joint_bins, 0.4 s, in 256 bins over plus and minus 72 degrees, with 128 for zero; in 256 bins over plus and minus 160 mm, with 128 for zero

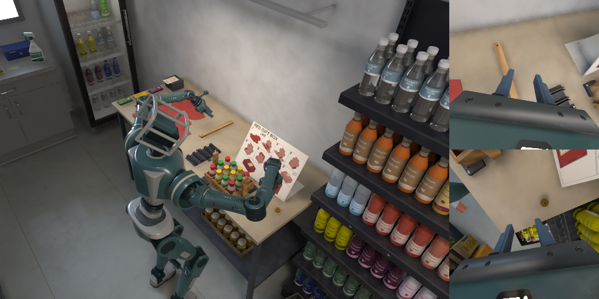R joints 118 66 -117 103 -80 86 -44, 440 -357 1022, 0 0 -100, 98 -22 0, 45. L joints 101 60 -108 71 -62 45 -30, 639 384 1031, 58 -35 -74, -51 -86 0, 42. Torso joints 413. Base. Camera -511 -1102 2331, 50 57 -65, 77 -63 3

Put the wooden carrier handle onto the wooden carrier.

127 128 130 128 128 129 99 104 134 117 111 122 116 115 162 97 128 128 128 128
